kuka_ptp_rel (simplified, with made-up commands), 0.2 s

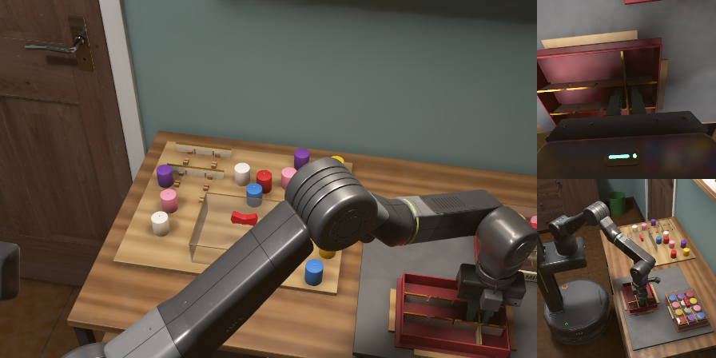R joints 52 65 44 0 71 -52, 432 -589 35, 0 1 -100, 0 -100 -1, 16. Torso joints 403. Base. Camera -354 -319 1066, 72 12 -68, 18 -98 1

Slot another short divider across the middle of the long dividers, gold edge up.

PTP_REL {A1 -0.29, A2 -1.65, A3 0.18, A4 -0.13, A5 1.31, A6 0.08}
